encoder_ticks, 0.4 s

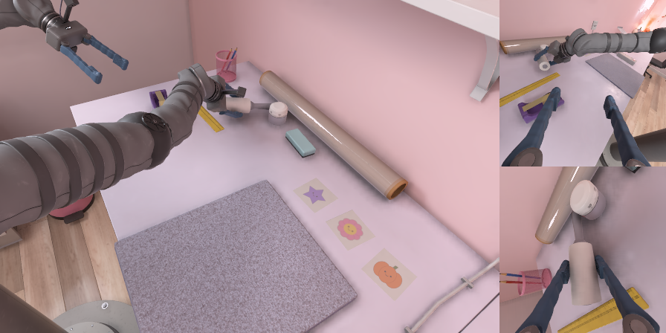R joints 63 -1 -66 33 33 -50 123, 841 -61 48, 73 -2 -68, -59 -51 -62, 49. L joints 50 56 -53 93 -76 68 -76, 570 175 211, 15 -87 -47, -96 -24 13, 92. Camera 152 -559 652, 58 36 -73, 57 -82 5
2760,2033,1293,2420,2423,1478,3445,49,2616,2680,1443,3101,1180,2818,1184,92

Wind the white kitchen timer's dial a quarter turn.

2757,2001,1299,2384,2329,1447,3615,33,2616,2680,1443,3101,1180,2818,1184,92
